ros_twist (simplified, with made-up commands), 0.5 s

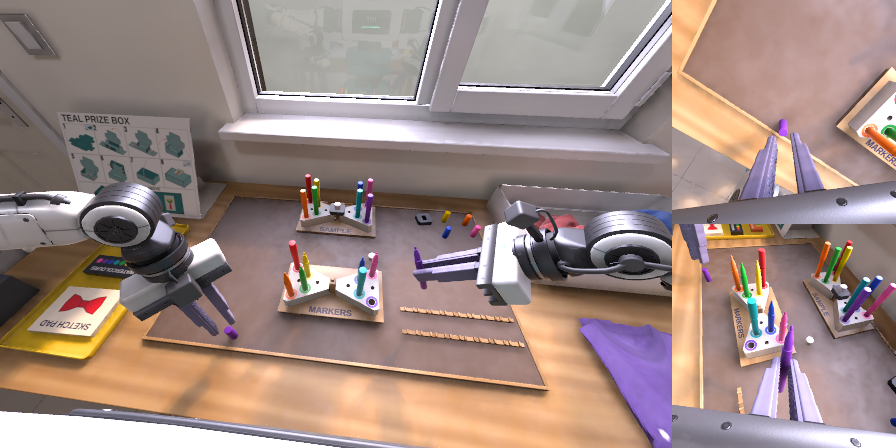R 402 -143 135, 27 60 -75, 91 -41 0, 12. L 283 242 87, -12 -12 -98, 70 -72 0, 21. Base. Camera 149 8 528, 68 6 -73, 9 -100 0

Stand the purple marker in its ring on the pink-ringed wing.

right_twist: {linear: {x: -0.031, y: 0.080, z: -0.006}, angular: {x: 0.45, y: -0.12, z: 0.48}}
right_gripper: {position: 0.001}
left_twist: {linear: {x: 0.000, y: 0.000, z: 0.000}, angular: {x: 0.00, y: 0.00, z: 0.00}}
left_gripper: {position: 0.021}
cmd_vel: {linear: {x: 0.000, y: 0.000}, angular: {z: 0.000}}
